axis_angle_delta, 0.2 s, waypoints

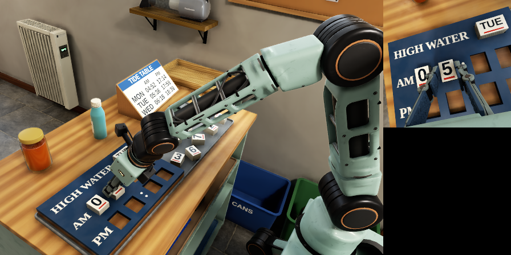R 531 256 63, 50 5 -87, 10 -99 0, 34. Base. Camera 104 566 638, 45 -68 -58, -79 -60 9

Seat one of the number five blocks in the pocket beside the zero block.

position: 0.0 0.0 -0.2; rotation: 0.02 1.00 0.00 0.4; gripper: 4.9
base: 0.0 0.0 0.0
